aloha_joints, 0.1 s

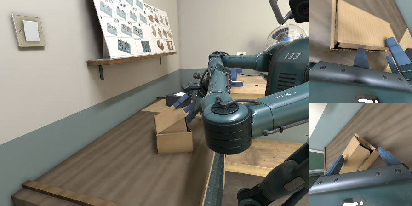R joints 94 40 -100 134 -145 84 -51, 463 -101 916, 78 7 -62, -28 -85 -44, 104. L joints 77 26 -77 123 53 -87 106, 427 -1 901, 50 -27 -82, 13 -92 38, 0. Torso joints 297. Base. Camera 373 729 1165, 24 -94 -26, -97 -23 -7
[1.346, 0.461, -1.350, 2.155, 0.918, -1.525, 1.851, 0.00, 1.637, 0.701, -1.740, 2.335, -2.525, 1.469, -0.888, 0.95, 0.297, 0.000, 0.000, 0.000]

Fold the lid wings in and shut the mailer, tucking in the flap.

[1.345, 0.465, -1.345, 2.220, 0.917, -1.566, 1.897, 0.00, 1.613, 0.734, -1.785, 2.344, -2.548, 1.403, -0.961, 0.95, 0.296, 0.000, 0.000, 0.000]
